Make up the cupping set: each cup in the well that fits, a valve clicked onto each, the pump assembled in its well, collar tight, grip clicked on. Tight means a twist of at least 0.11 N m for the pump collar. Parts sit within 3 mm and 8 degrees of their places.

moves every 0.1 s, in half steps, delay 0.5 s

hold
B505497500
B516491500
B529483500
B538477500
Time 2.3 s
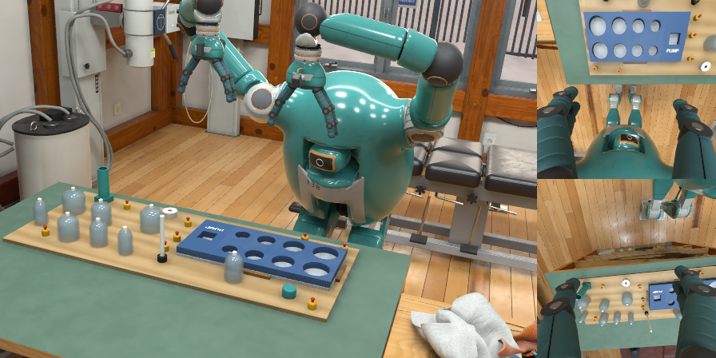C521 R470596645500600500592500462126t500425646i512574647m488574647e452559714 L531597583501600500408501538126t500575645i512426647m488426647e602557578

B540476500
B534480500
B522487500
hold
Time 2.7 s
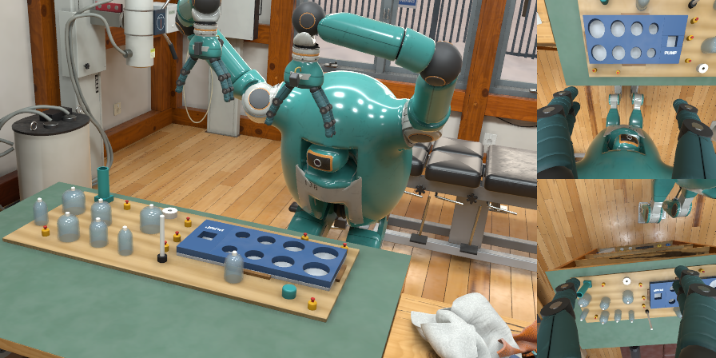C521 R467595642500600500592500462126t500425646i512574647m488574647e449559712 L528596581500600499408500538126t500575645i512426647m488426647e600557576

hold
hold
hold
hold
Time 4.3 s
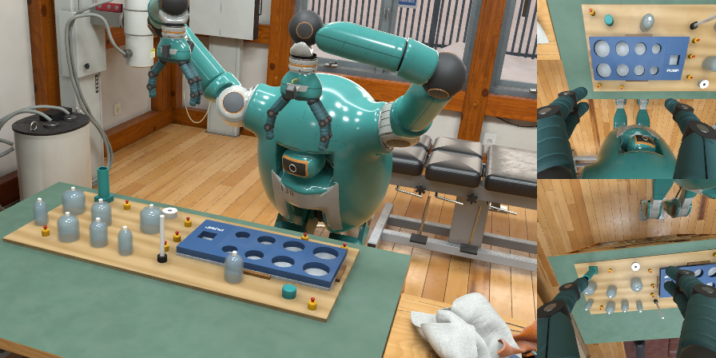C521 R451596630501600500592500462102t500439645i512559647m488559647e433559699 L533600564500600500408500538102t500561646i512441647m488441647e605560561

Rt500508500i500498500m500498500 L605516475t500492500i500511500m500511500
Rt500501500i500495500m500495500 L603514475t500491500i500512500m500512500
Rt500513500i500486499m500486499 L604514477t500491500i500512500m500512500
Rt500503500i500499500m500499500 L604514477t500491500i500512500m500512500
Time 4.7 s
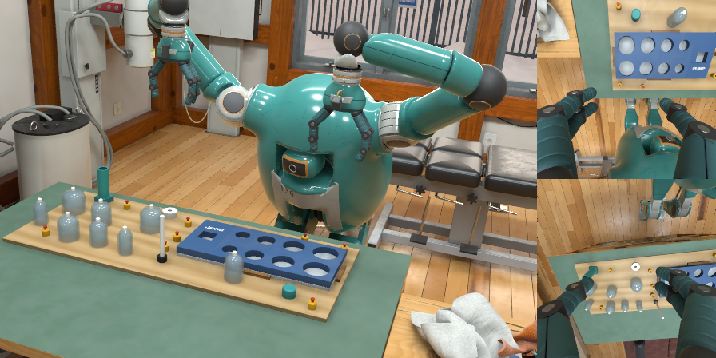C521 R451596630501600500592500462082t500447646i512546646m488546646e433559699 L556603559500600500408500538082t500554646i512455647m488454647e627566563

Rt500511499i500494500m500494500 L603514475t500489500i500512500m500512500
Rt500497500i500507501m500507501 L603514475t500488500i500506500m500506500
Ri500505500m500505500 L601516476498500498500t500488500i500505500m500505500
L596514479t500487500
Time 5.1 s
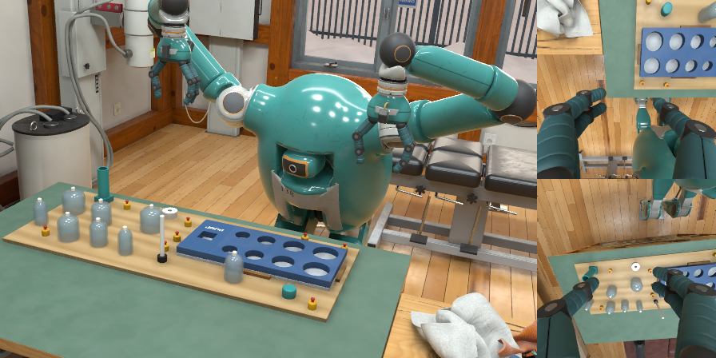C521 R451596630501600500592500462070t500454646i512540646m488540646e433559699 L579607553500600500408500538059t500543646i512468647m488468647e646575571

L576510484t500491498i500509498m500509498
L553508487t500496500i500501500m500501500
L525504494t500498500
hold
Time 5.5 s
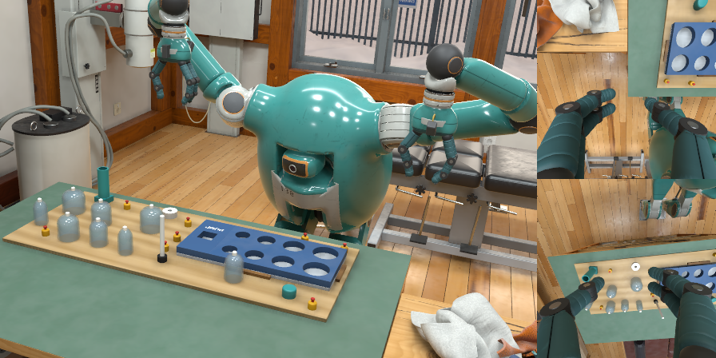C521 R451596630501600500592500462063t500459645i512539647m488539647e433559699 L598610549500600500408500538038t500532646i512477647m488477647e657581580

L500500500t500499500
hold
hold
R498500500
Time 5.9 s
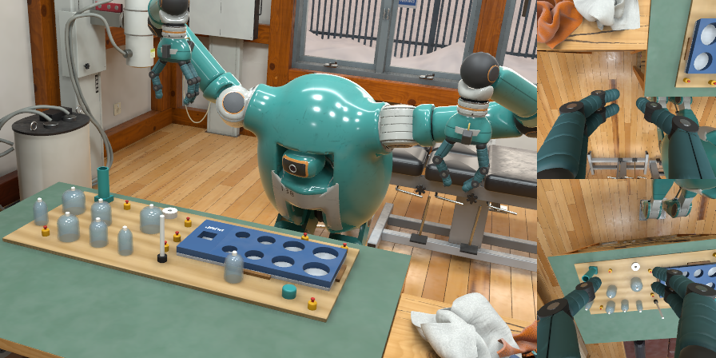C521 R451596630500600500592500462070t500456646i512543647m488543647e433559699 L613612546500600500408500538024t500522646i512481647m488481647e665586589

R492500499498502498500
R485500496e495506505
R477498496495502497500e493508507
R471500495493504495500e489514508
R462502492491504495500e485522508
R454502491491506495500e483524507
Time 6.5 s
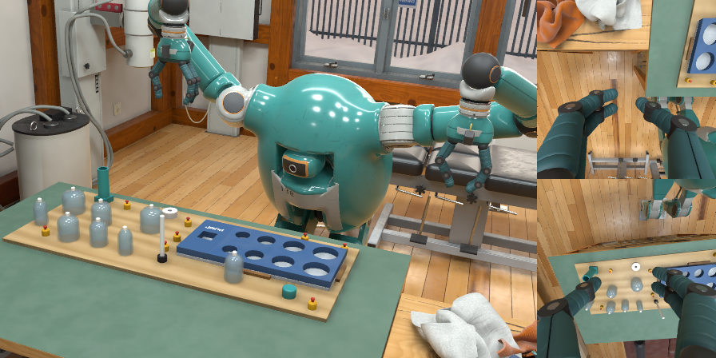C521 R450596630501600500592499461070t500456646i512543647m488543647e432560699 L613612545501600500408501538024t500521646i512480647m488480647e665586589

R450504492491506493500e481526505
R446510490491506493500e478530503
R441516487493504493500e478532500
R439518486493504493500e477534496
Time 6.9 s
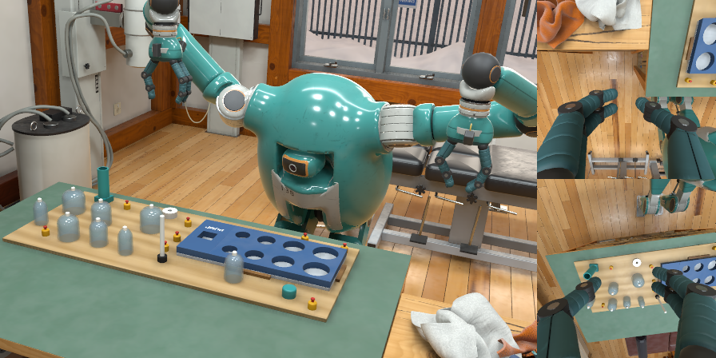C521 R444596629504600495591494459070t500456646i512543646m488543646e430563701 L613612546501600500408501538024t500521646i512480647m488480647e665585589

R439522486493504495500e475536494
R439528484495504497500e474536490
R438534480497502496500e475534484
R442538477499500496500e476532479
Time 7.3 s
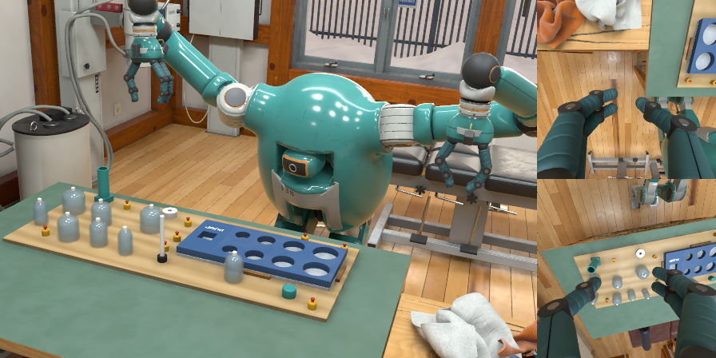C521 R434597627509599488589487456070t500456646i512543646m488543646e426568702 L613612546501600500408501538024t500521646i512480647m488480647e665585589

R446540476500500498500e476532476
R449542474502500500500e480528475
R453542473502498502500e481522469
R457542474505496503500e482520466
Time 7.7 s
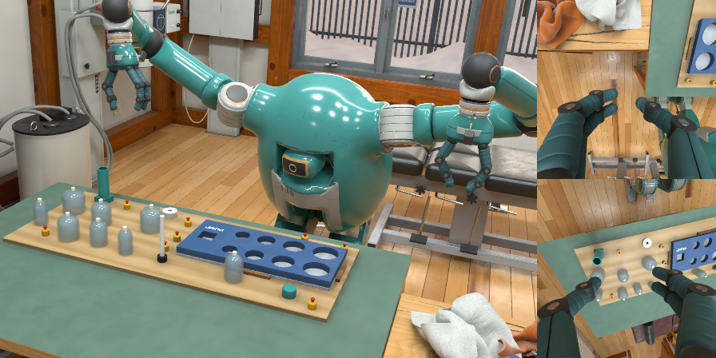C521 R420602623513598484587481455070t500456646i512543646m488543646e421575701 L613612546501600500408501538024t500521646i512480647m488480647e665585589

R461536474507496505500
R464536475509496507500
R466532477508496509500
R469526481508496509500e497500468
